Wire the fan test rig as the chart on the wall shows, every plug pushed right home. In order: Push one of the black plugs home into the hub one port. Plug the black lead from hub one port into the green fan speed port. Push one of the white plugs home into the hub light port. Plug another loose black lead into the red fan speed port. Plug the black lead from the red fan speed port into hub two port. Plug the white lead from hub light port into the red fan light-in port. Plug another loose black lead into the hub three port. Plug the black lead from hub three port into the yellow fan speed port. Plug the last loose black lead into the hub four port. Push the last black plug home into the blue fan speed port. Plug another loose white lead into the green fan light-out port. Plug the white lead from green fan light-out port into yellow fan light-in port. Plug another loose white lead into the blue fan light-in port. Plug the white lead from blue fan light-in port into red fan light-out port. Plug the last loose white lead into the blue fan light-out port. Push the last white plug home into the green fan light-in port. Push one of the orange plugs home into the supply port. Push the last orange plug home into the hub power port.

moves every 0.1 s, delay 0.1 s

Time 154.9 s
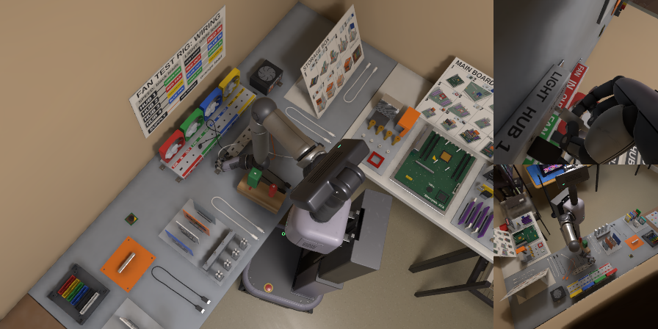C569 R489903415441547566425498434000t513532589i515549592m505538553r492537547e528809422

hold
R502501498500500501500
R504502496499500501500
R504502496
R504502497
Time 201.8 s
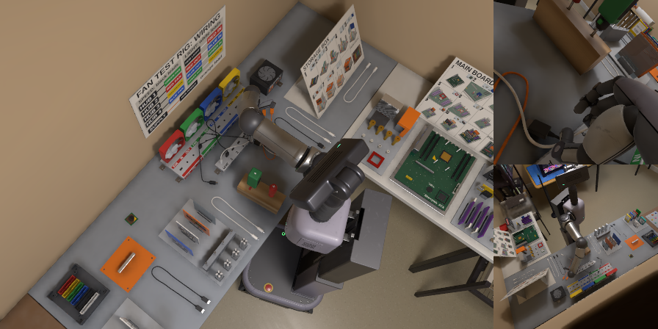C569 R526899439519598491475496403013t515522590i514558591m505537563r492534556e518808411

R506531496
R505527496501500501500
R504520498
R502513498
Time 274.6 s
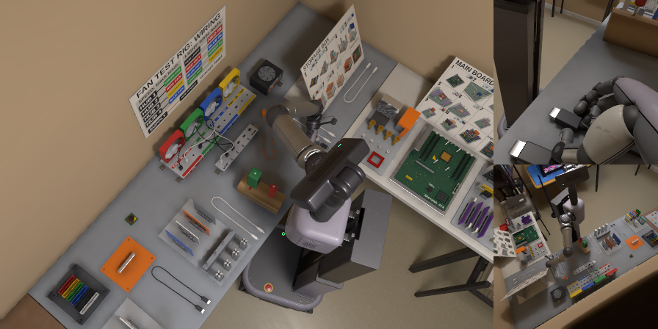C569 R595913429544582464438500422013t514522590i514557592m505537563r492534555e542833429

hold
Rt500505500i500495500
R500500499
Ri500495500
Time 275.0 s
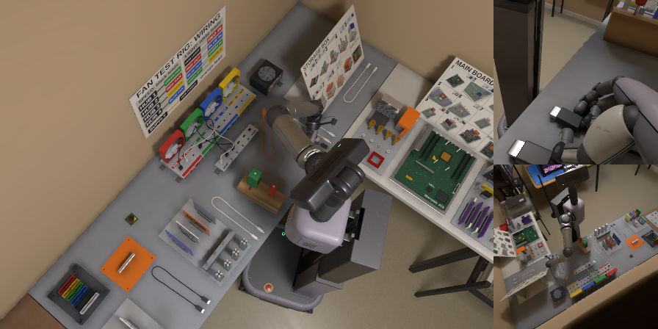C569 R595913429544582465438500422012t514522590i514556592m505537563r492534555e543834429

Ri501495500
Ri500497500
Rt500504497i501493496m500500499
Rt502519489i504480486m500500498r500500498
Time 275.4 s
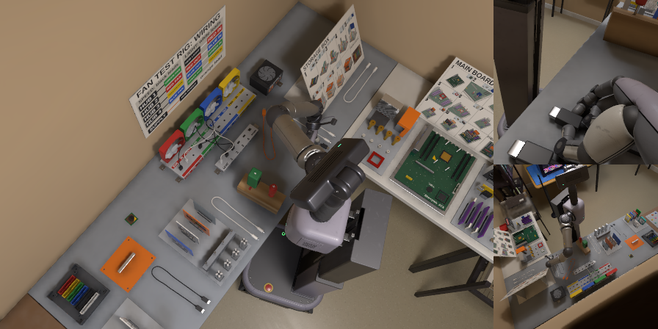C569 R595913429544582464438500422006t514526591i515552592m505536563r492534555e543834429

Rt505528479i507473476m500500497
Rt504525484i506476481r500500497
Rt503522487i504479485m500500497
Rt502517490i503482488r500500498
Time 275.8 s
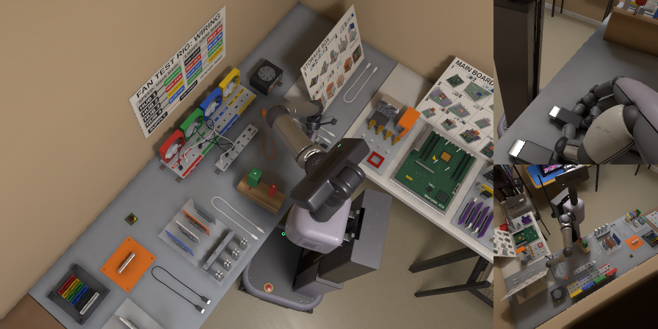C569 R595913429544582464438500422004t515527590i515551592m505537560r492534553e543834429

Rt502516491i503483489m500500497r500500498
R500500499r500500498
Rm501500497r500500498
hold
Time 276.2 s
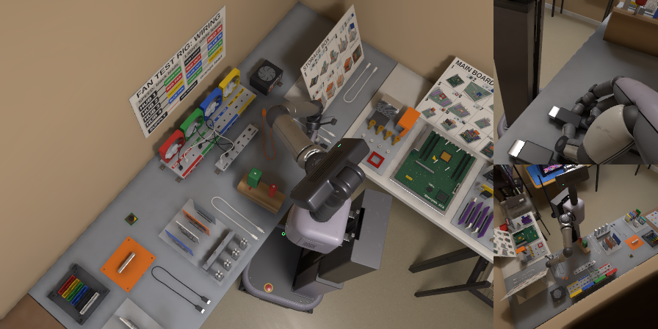C569 R595913429544582464438500422004t515527590i516551592m505537557r492534551e543834429

R500501499m500500498r500501498
hold
Rt502518489i503481487m500501498r500501498
Rt503521487i504479484
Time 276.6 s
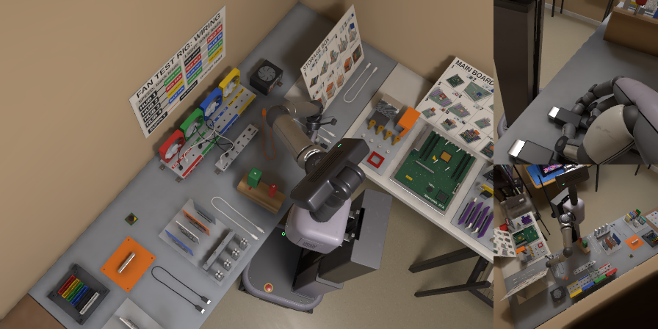C569 R595913429544582464438500422004t515527590i516551592m505537554r492535549e543834429

Rt503524484i505476481r500501499
Rt504526481i506474478
Rt505529477i507473474
Rt505531474i508471471
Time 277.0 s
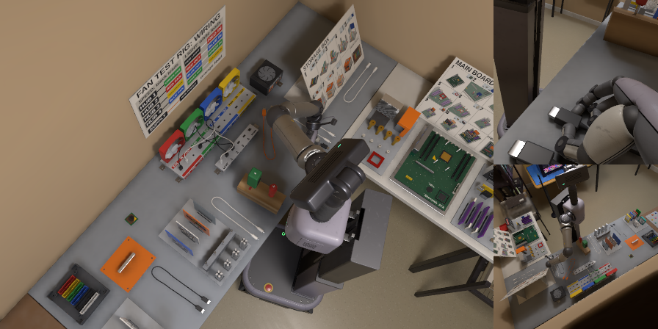C569 R595913429544582464438500422005t515527590i515551592m506538553r492536547e543834429

hold
R498499499501500500500
R493491499503500503500i508470470
R487479498505500506500
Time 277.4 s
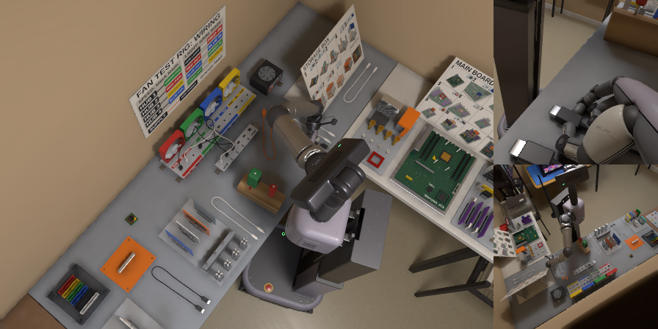C569 R595913429544582465438500422004t515528590i515552592m506538553r492536547e543834429

R479463497507500510500t504527476i508470471
R472450496509500513500t503524481i507471476m500501499r500501499
R467440496510500516500t502520485i506474480m500501498r500501498
R464434495512500517500t501517488i505477484
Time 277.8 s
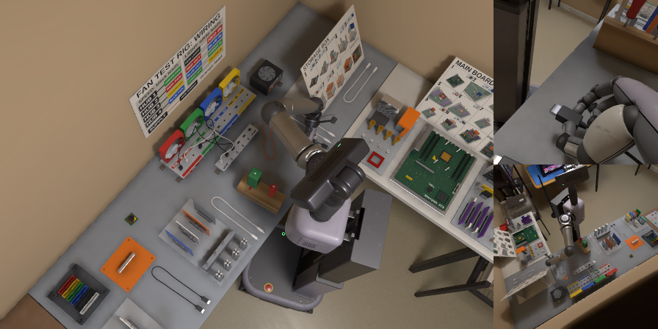C569 R590906429538587470438500422003t516529590i515553592m506538553r492536547e536823428

R462432495512500518500t502519486i506475482
R461431495513500519500t503524482i506474479m500500501r500500501
R458432495512500520500t504527479i507473476
R455435494512500520500t504529475i508472472
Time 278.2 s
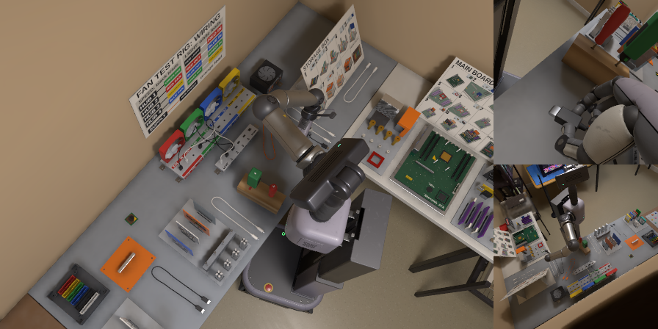C569 R575882429518597485438499421005t515527591i515551592m506539551r492537545e528802421

R449441493512500520500t504530474i508471470
R444446493513500519500t505531473i509469469e494448451
R439452492513500519500e503445448
R437455492513501520500e506450446
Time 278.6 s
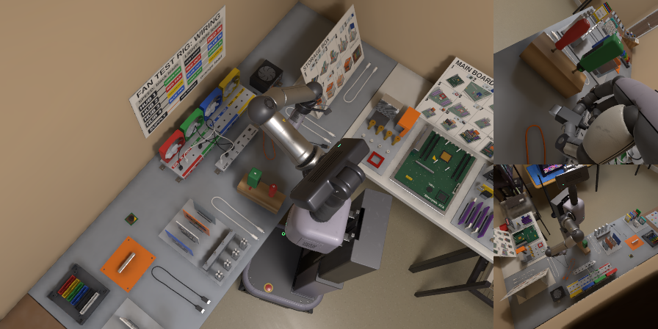C569 R558862429496600501439498421004t516529590i515552592m506539552r492537546e523783407

R436458491512500520500e507460446
R435463492513500521500t504529473i509467467
R436483496514500523500
R439508501516501525500
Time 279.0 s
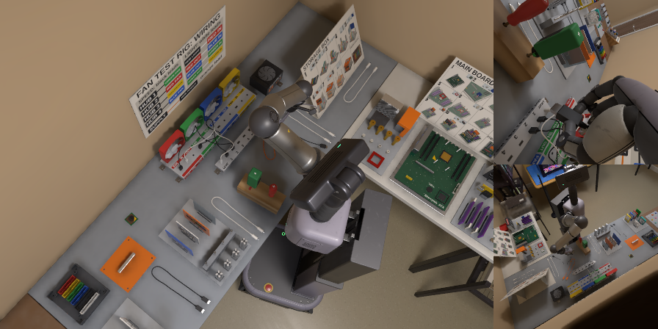C569 R536848428475595517439498421004t516530590i515554592m506539552r492537546e524769389

R451537506516501524500
R464558511515501522500e490529540
R475571513514501521500t504528474e489543556
R480577514513501520500
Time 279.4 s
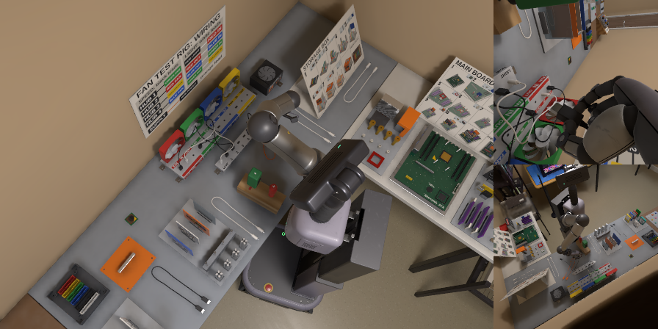C569 R517855430451581533440496420003t516531590i515554592m506539552r492537546e523770389

R482579513513501518500
R484578512512502516500
R489571509509502513500
R493562506507501509500
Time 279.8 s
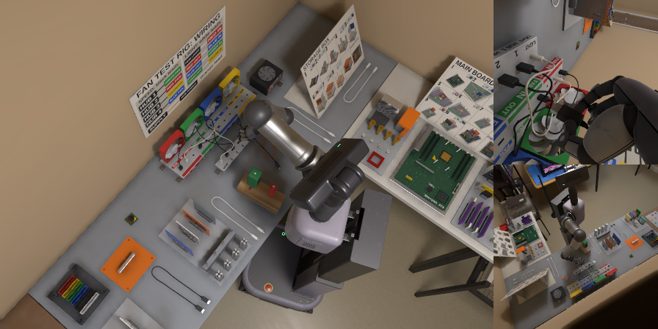C569 R510880436436563544440495420003t516531590i515554592m506539552r492537546e521790409

R498548503504501505500
R500534501
R501519500
Rt503525479i508467471
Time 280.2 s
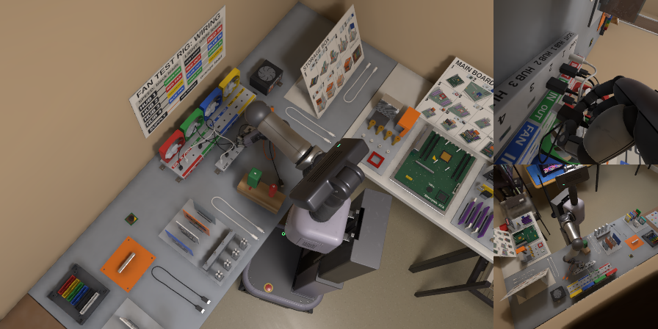C569 R508897438432555548440495420003t516531590i515555592m506539552r492537546e523807417

R501503499t502522483i507469476m500500499r500500499
Rt501519487i506471480m500500498r499501498
Rt500515490i505474484
Rt500513491i505477486m499500500r499500500
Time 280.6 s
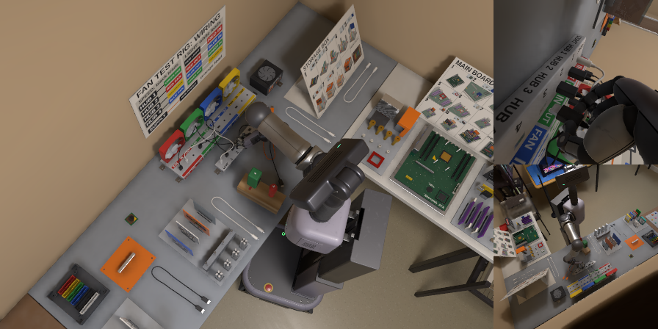C569 R508900438432555549439495421004t515530591i515554592m506539551r492537546e523809418

Rt500516490i504479486m500500501r500500501
hold
hold
R501501500502500502500
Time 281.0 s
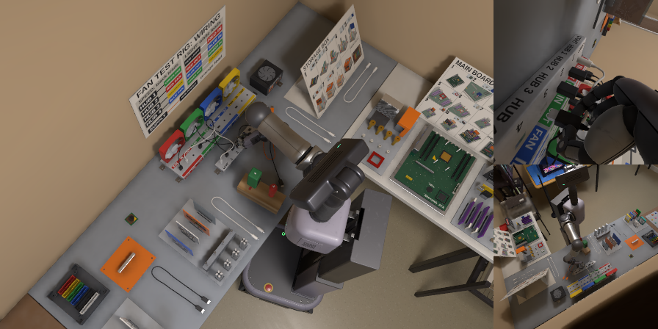C569 R508900438432555549439495421005t513527591i515550593m505539551r491537546e523809418

R503503501503500503500
R503505501503500503500
R501505500
hold
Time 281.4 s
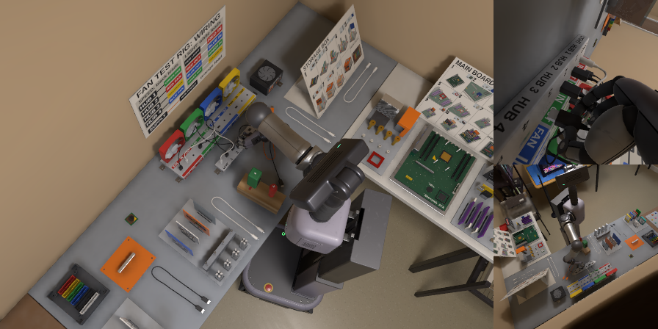C569 R509901438431552550439496421005t512527591i515550593m506539551r491537546e524811419

R499502499t504518490m500499501
R499502499
hold
R499501499
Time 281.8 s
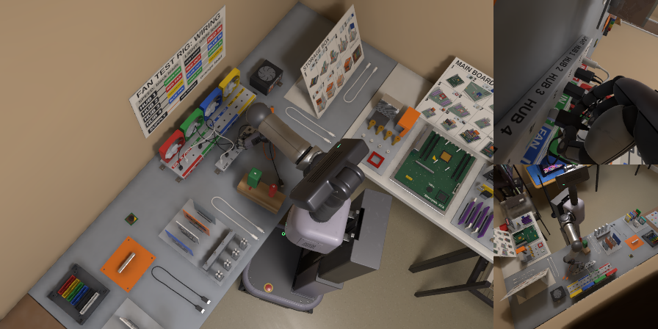C569 R508902438430551550440496420005t512527591i515550593m506538552r491537546e524812419

R500501499
R500502499t504520489i504479485
Rt505523486i505477482r500499501
R501502500t506526483i506475478
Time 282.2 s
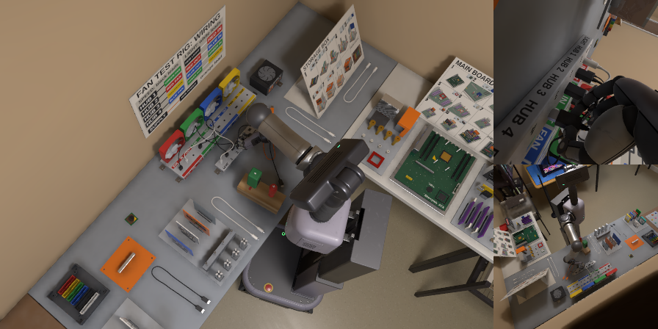C569 R508902438430551550440496420005t512527591i515550593m506538552r491537546e524813419

Rt507528479i507473474
Rt508531476i508471471
Rt509532473i509470467
hold
